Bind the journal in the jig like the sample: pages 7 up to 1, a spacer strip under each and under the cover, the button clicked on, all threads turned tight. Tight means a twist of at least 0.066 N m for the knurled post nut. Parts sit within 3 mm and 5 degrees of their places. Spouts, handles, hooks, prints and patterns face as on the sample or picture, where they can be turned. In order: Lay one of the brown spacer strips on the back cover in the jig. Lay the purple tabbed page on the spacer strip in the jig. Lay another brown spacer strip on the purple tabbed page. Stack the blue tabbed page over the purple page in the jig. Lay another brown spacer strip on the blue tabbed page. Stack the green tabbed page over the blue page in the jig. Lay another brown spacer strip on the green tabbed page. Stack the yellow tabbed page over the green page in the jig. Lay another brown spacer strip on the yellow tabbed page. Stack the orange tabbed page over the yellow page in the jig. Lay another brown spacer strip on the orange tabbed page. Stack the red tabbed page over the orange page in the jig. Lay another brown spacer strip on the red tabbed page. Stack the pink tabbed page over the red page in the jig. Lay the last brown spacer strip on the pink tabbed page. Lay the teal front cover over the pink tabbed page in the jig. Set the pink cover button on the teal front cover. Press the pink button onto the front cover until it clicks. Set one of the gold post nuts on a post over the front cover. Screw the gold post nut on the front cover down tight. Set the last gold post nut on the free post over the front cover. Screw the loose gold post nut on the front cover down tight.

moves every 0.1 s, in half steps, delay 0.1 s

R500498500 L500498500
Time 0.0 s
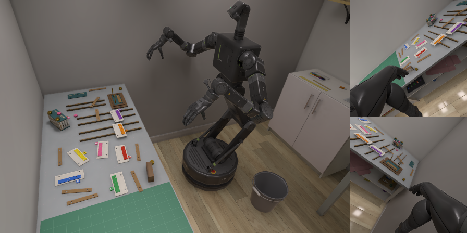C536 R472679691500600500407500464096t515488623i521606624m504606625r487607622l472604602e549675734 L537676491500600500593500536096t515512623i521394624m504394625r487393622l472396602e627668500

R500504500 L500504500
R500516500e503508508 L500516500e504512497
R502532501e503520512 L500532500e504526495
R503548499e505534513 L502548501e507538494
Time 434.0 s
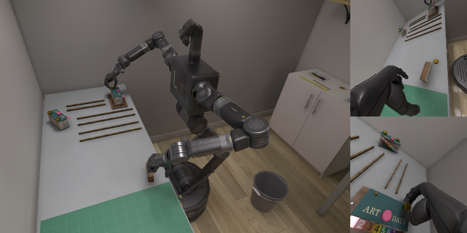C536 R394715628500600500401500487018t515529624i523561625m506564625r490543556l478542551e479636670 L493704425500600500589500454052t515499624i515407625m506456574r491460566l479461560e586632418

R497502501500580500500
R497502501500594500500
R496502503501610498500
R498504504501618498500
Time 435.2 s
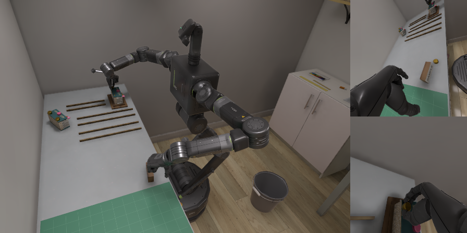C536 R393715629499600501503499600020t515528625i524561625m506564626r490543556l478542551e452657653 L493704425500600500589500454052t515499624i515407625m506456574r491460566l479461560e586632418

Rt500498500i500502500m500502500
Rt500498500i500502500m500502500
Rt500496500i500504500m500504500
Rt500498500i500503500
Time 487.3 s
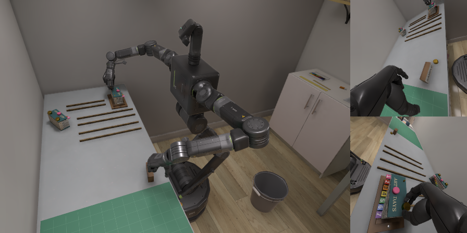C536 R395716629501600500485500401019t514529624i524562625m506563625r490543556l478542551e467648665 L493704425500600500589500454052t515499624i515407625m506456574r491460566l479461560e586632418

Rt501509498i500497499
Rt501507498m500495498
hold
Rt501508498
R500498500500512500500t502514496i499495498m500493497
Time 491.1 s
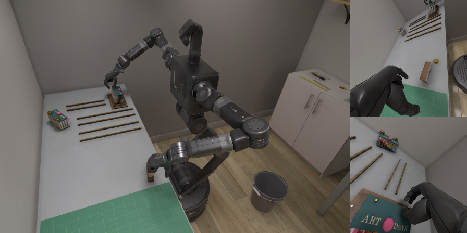C536 R394714627500600500402500479023t520531623i524569626m506569625r490540564l479539558e477629669 L493704425500600500589500454052t515499624i515407625m506456574r491460566l479461560e586632418

Rt491485501
R499502506500490500500
R500500509500476500500t501505500
R500500509500464500500t504509500e502498501
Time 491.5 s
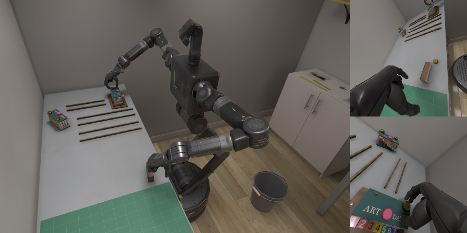C536 R395715629500600500403500475040t511515624i524569626m506569625r490540566l479539560e477628669 L493704425500600500589500454052t515499624i515407625m506456574r491460566l479461560e586632418

R498500504500456500500
R497498501500454500500t502505500i500499499
R498500499500452500500
R498498499500448500500
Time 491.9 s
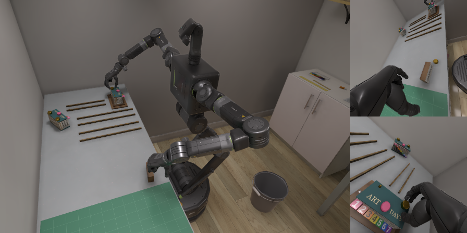C536 R395715630501600500414501448031t515524625i524570626m506569625r490540566l479539560e477631669 L493704425500600500589500454052t515499624i515407625m506456574r491460566l479461560e586632418

R499498497500436500500
R499498497500426500500i500499500
R499500497500416500500
R499498497500404500500
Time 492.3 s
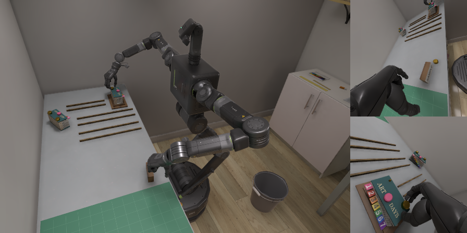C536 R395715630501600501446501416030t515525625i524569625m506569625r490540566l479539560e473640668 L493704425500600500589500454052t515499624i515407625m506456574r491460566l479461560e586632418

R499500497500396500500
R498500499498392499500
R498500499500392500500
R501500498501396498500e422544432
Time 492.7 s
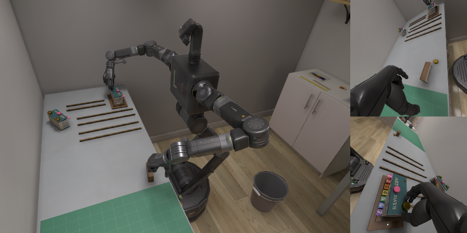C536 R394715630500600499515499401030t515525625i524569625m506569625r490540566l479539560e459655659 L493704425500600500589500454052t515499624i515407625m506456574r491460566l479461560e586632418

R501498498503410499500
R500496500503434499500
R499498502503460499500
hold
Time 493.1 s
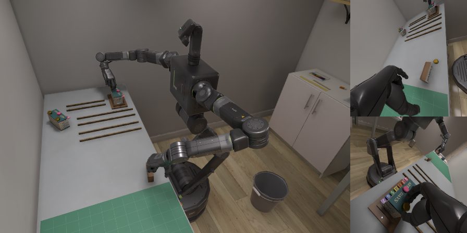C536 R394715629500600500566499424030t515525625i524569625m506569625r490540566l479539560e449659649 L493704425500600500589500454052t515499624i515407625m506456574r491460566l479461560e586632418

R499500502502496501500
hold
hold
R501500498
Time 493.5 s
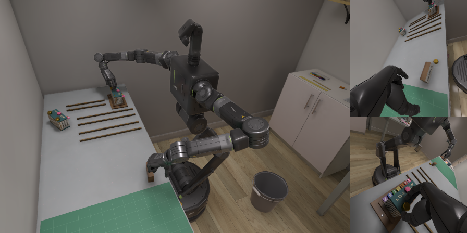C536 R394715630500600500569500427030t515525625i524569625m506569625r490540566l479539560e449659649 L493704425500600500589500454052t515499624i515407625m506456574r491460566l479461560e586632418

R501502498
R501506498
R500508500
R498506499
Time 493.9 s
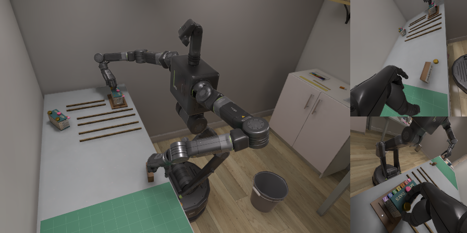C536 R394716629500600500568500427030t515525625i524569625m506569625r490540566l479539560e449659649 L493704425500600500589500454052t515499624i515407625m506456574r491460566l479461560e586632418

R498504499
hold
R501500498
Rt500506500i500496500m500495500
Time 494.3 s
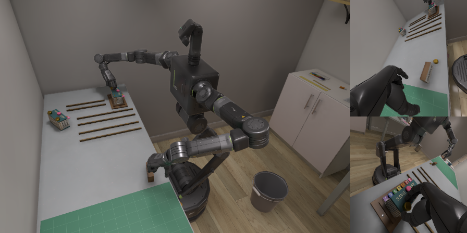C536 R394717629500600500568500427029t515525625i524568625m506569625r490540566l479539560e449659649 L493704425500600500589500454052t515499624i515407625m506456574r491460566l479461560e586632418

hold
Rt500501499i500496500m500495500
Rt500500499i500496500m500498500
Ri500496500m500501500
Ri500495500m500501500
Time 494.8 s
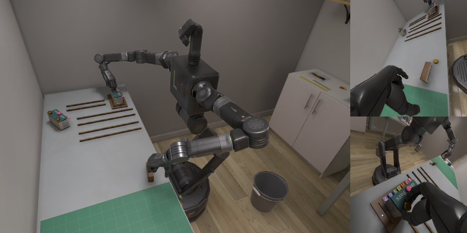C536 R395717629500600500568500427023t515527624i524563625m507565625r490540566l479539560e449659649 L493704425500600500589500454052t515499624i515407625m506456574r491460566l479461560e586632418

Ri500495500
Ri500495500
Rt500504499i499498499m500498499
Rt501512497i499495498m500494498r500500497l500501498
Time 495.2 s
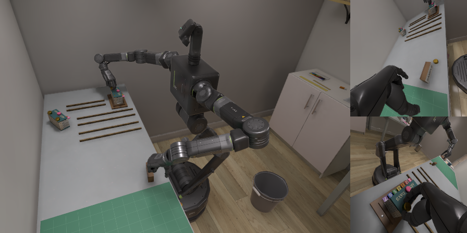C536 R395716629500600500568500427021t515526624i524560626m507565625r490540566l479539560e449659649 L493704425500600500589500454052t515499624i515407625m506456574r491460566l479461560e586632418

Rt502519495i498492497m499491497l501500497
Rt502519495i498491497m499492497r500500497l501501497
Ri498490497m499491497r500500497l501501497
Rr500500497
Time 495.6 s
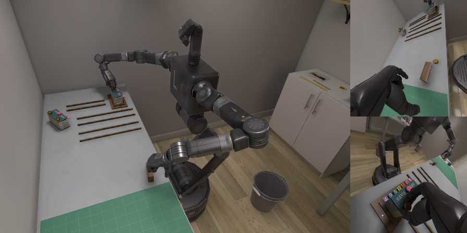C536 R395717629500600500568500427017t515529624i523560625m506563625r490540562l479540556e449659649 L493704425500600500589500454052t515499624i515407625m506456574r491460566l479461560e586632418

Rr500500497l500500498
Rt502518494r500500497l500500498
hold
R498500499500502500500r500501497l500501498
R498500499500510500500
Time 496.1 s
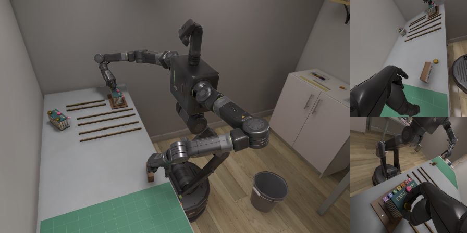C536 R395717629500600500568500427017t515529624i524559625m506563625r490540559l479540553e449659649 L493704425500600500589500454052t515499624i515407625m506456574r491460566l479461560e586632418

R500500500500524500500
R500500500500542500500r500501499l500501499
R500500500500554500500
R500500500500548500500
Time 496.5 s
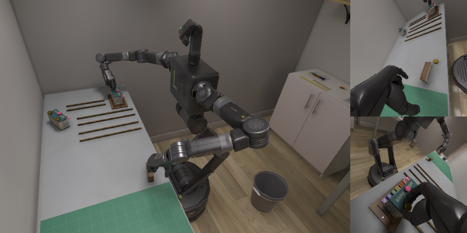C536 R395717629501600500552500415016t514530624i523557625m506564625r490542557l478542552e453658653 L493704425500600500589500454052t515499624i515407625m506456574r491460566l479461560e586632418

R500500500500536500500i499494498m500490496r499501499l500500499
R498500499500518500500t503518495i499494498m500487495
hold
hold
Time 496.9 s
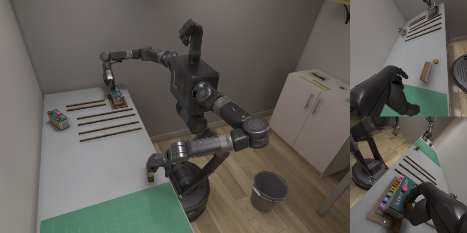C536 R395716629501600500533500406013t515532623i523555624m506564625r490542556l478542551e457657657 L493704425500600500589500454052t515499624i515407625m506456574r491460566l479461560e586632418

hold
Rt501512497i499497499m500489496
Rt500504499i500499500m500496499
R500500500500502500500t500499500i500501500m500501500
Rt500499500i500501500
R499500502500500500500t500498500i500502500m500502500
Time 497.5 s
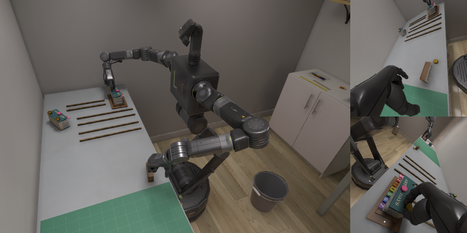C536 R395716629500600500533500405015t515530624i523556625m506566626r490543556l478542551e457657657 L493704425500600500589500454052t515499624i515407625m506456574r491460566l479461560e586632418

hold
R498500499
Rt500501500
Rt500499500i500502500m500502500
Rt500497500i500511500m500504500r500500503l501499503
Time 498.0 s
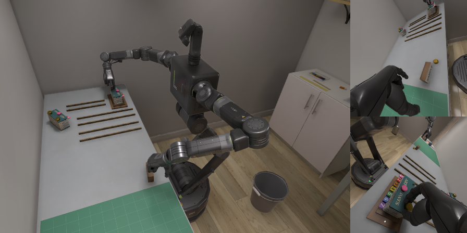C536 R395716630500600500533500406018t515529624i523558625m507568626r490543556l478542551e457657657 L493704425500600500589500454052t515499624i515407625m506456574r491460566l479461560e586632418

Ri500513500r500499504l500499503
Ri500512500m499503500r500498507l501498506
Rt500498501i500503501l500499504
Ri500499501r500500504l500500503
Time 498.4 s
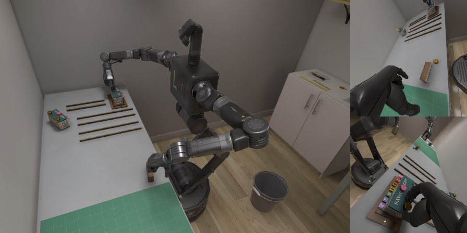C536 R395716630500600500533500406030t515526624i524571625m506571625r490541563l478540556e457657657 L493704425500600500589500454052t515499624i515407625m506456574r491460566l479461560e586632418

Rr500500502l500500502
Ri500498500m501500500r500500502
Rm501498500
Rm501497500r500500502l501500501
R498500499m500497500
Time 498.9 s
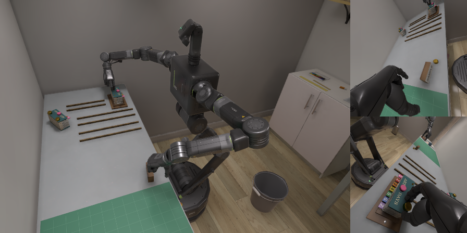C536 R395716629500600500533500406029t515525625i524569626m507570625r490541565l478540558e457657657 L493704425500600500589500454052t515499624i515407625m506456574r491460566l479461560e586632418

R496500498i500499500
Rl500499501
R495500496
hold
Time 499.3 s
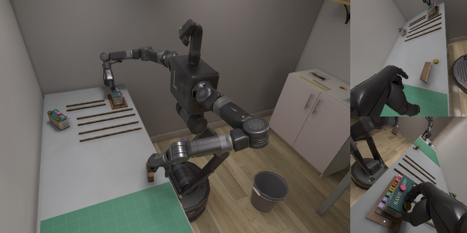C536 R394716629500600500533500406028t515525625i524568626m506568625r490541566l478539560e457657656 L493704425500600500589500454052t515499624i515407625m506456574r491460566l479461560e586632418

Ri500500499
hold
hold
Ri500501501
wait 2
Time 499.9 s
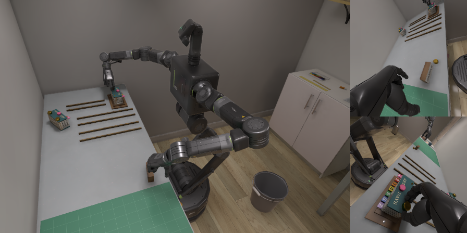C536 R394716629500600500533500406028t515525625i524568625m506568625r490541566l478539560e456657656 L493704425500600500589500454052t515499624i515407625m506456574r491460566l479461560e586632418

Rt500504500i500497500m500497500
Rt500507500i500494500m500495500
Rm500495500
Rt501505498i500498499m500499499r500500499
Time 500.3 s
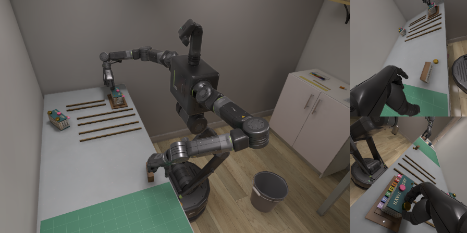C536 R394716629500600500533500406021t515528625i524564626m506564626r490541566l478539560e456657656 L493704425500600500589500454052t515499624i515407625m506456574r491460566l479461560e586632418

Rt501513496i499496498m500496498r500500497l501501498
Rt502515495i499495498m500495497
Rt502522492i499491497m499490496r500500497l501501497
Rt504531486i498485494m499485493r500500497
Ri498485495l501500498
